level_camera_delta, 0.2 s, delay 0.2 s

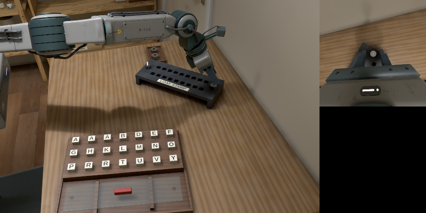R 164 599 793, 50 87 4, 8 0 -100, 41. Camera 697, -2 68 73, 100 2 0

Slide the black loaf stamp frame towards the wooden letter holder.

R500535500
